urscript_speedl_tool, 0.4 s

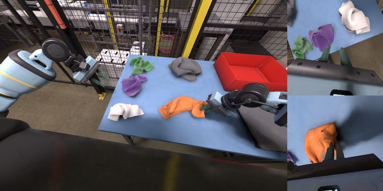R 328 472 241, -27 94 20, 75 34 -57, 8. L -200 359 343, 50 86 8, -65 44 -62, 31. Base. Head 8 54. Camera 501, 0 81 58, 100 0 0

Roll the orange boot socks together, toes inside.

speedl(in_tool([-0.001, -0.027, -0.027, -0.51, 0.00, -0.05]), a=5) # right
rq_move(237) # right
speedl(in_tool([0.000, 0.000, 0.000, 0.00, 0.00, 0.00]), a=5) # left
rq_move(184) # left
set_base([0.000, 0.000, 0.000])
set_head([0.00, 0.00])
